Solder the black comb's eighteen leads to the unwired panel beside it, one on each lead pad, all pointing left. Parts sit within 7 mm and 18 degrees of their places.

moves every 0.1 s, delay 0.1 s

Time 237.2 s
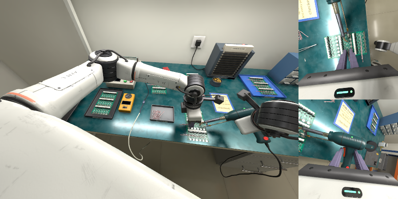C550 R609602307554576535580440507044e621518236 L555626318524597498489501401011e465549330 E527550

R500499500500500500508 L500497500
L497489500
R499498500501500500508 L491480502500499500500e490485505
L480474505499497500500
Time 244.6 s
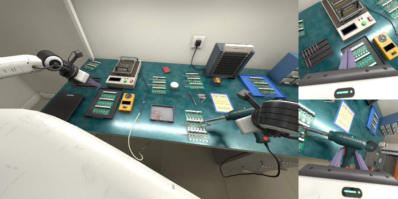C550 R609601307554576535580440507043e621518236 L428612372524587542586501449001e373533282 E527550

L553501476496515502500
L552500477497516502500
L551501477497516502500
L551500477497515502500
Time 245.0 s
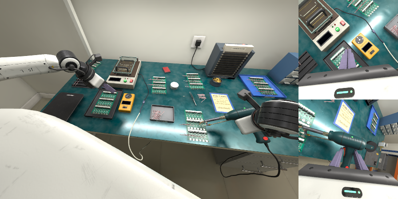C550 R609601307554576535580440507043e621518236 L451612362530590532572501430001e376535290 E527550

L551500477497515502500
L550500477498515502500e521505531
L550501477498515502500e526502533
L551500477498516502500
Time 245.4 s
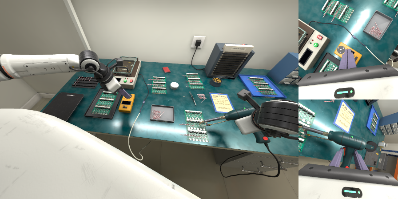C550 R609602307554576535580440507043e621518236 L474612352532592521554501416001e384538303 E527550

L551500476498516503500
L551500476498515503500
L552501476498515503500
L553501476499515503500
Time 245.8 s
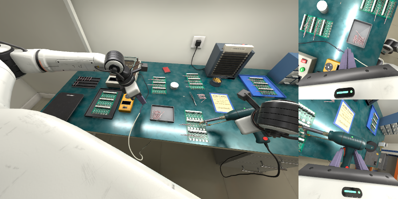C550 R609602307554576535580440507043e621518236 L497613342532594511532500405001e400539318 E527550

L555500475499515503500e556501527
L556499475499515502500
R500499500 L557500474500515502500
L559501473500515503500
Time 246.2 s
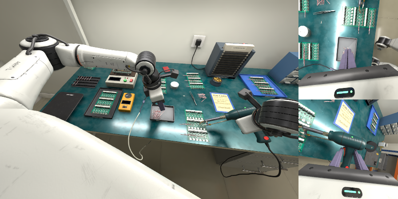C550 R609600307554576535580440507043e621518236 L521612331529596502510500400001e424540330 E527550

L559504474500514503500
L558508477500512502500
L550514481500507501500
L540519487
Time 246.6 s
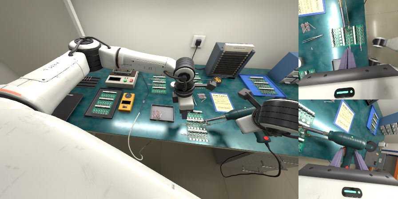C550 R609601307554576535580440507043e621518236 L547615320523597497490499401001e454542333 E527550

L527520494
L516517498
L507509501
hold
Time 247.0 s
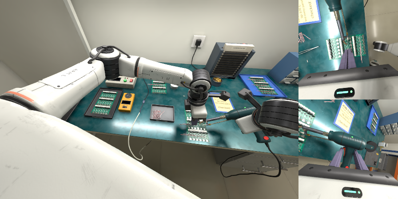C550 R609601307554576535580440507043e621518236 L558622317523597497489499401001e468546329 E527550

L500500500501500499500
hold
hold
hold
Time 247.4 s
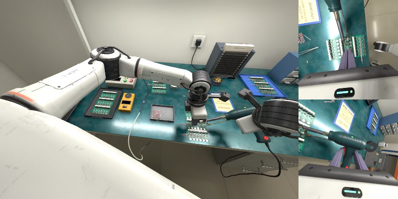C550 R609601307554576535580440507043e621518236 L558623317524597497489500401001e468547329 E527550

R498502501 L501503500
R497504501 L502506500
R498506501 L502507500
R498506501 L501506500
R498505501 L501504500
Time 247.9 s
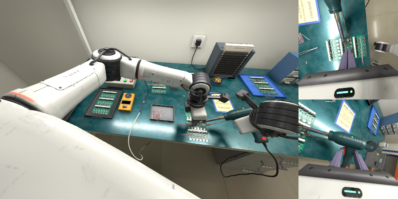C550 R608602307554576535580440507043e621519237 L559625318524597498489500401001e469548329 E527550

R499504500
hold
hold
hold
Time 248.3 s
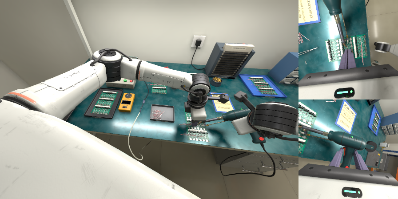C550 R608604308554576535580440507043e621520238 L559625318524597498489500401001e469548329 E527550

hold
hold
hold
hold
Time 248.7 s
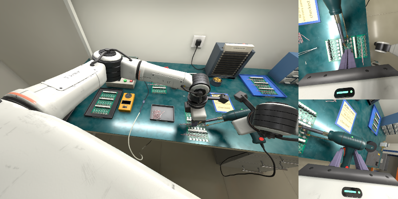C550 R608604308554576535580440507043e621520238 L559625318524597498489500401001e469548329 E527550

hold
hold
hold
hold
